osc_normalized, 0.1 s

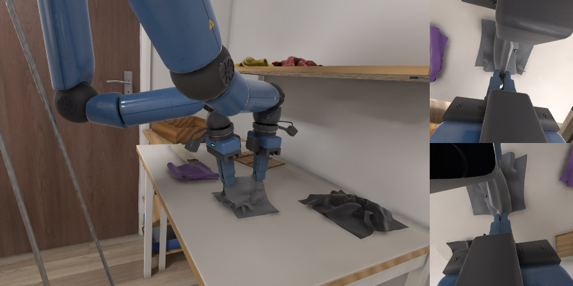R 554 87 76, 1 0 -100, -6 100 0, 4. L 447 79 79, 27 2 -96, 6 -100 0, 11. Base. Camera 134 -460 336, 43 87 -25, 90 -42 8

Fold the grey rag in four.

[-0.001, -0.001, -0.027, 0.000, 0.000, 0.000, 1.00, -0.003, 0.002, -0.023, 0.000, 0.000, 0.000, 0.88, 0.000, 0.000, 0.000]
